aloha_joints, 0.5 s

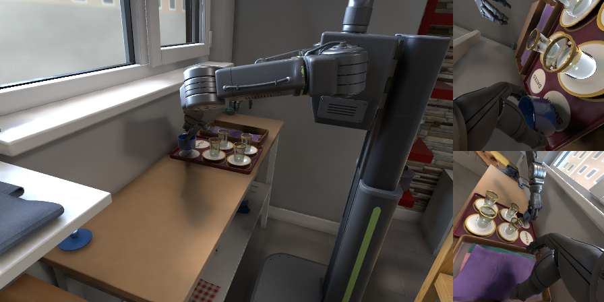R joints 75 85 -92 110 108 -44 -43, 436 -333 151, 0 0 -100, 57 82 0, 70, tips 13 -2 105, 20 80 106, 6 81 105, -8 34 55, -18 33 50. L joints 81 18 -111 82 59 -24 -5, 573 -36 75, 42 6 -91, -14 99 0, 66, tips 13 0 105, 20 -78 105, 5 -79 105, -9 -36 47, -18 -35 43. Torso joints 747. Base. Camera 107 874 514, 28 -86 -43, -94 -34 5
[1.406, 0.323, -1.940, 1.432, 1.034, -0.420, -0.087, 0.82, 0.013, 0.000, 0.105, 0.020, -0.078, 0.105, 0.005, -0.079, 0.105, -0.009, -0.036, 0.047, -0.018, -0.035, 0.043, 1.307, 1.483, -1.607, 1.916, 1.883, -0.762, -0.747, 0.87, 0.013, -0.002, 0.105, 0.020, 0.080, 0.106, 0.006, 0.081, 0.105, -0.008, 0.034, 0.055, -0.018, 0.033, 0.050, 0.747, 0.000, 0.000, 0.000]

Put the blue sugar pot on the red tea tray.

[1.388, 0.286, -1.934, 1.399, 1.013, -0.423, -0.069, 0.64, 0.014, -0.015, 0.106, 0.018, -0.068, 0.106, 0.006, -0.069, 0.105, -0.009, -0.036, 0.047, -0.018, -0.034, 0.044, 1.308, 1.484, -1.606, 1.917, 1.883, -0.764, -0.745, 0.86, 0.013, -0.002, 0.105, 0.020, 0.080, 0.106, 0.006, 0.080, 0.105, -0.008, 0.034, 0.055, -0.018, 0.033, 0.050, 0.746, 0.000, 0.000, 0.000]
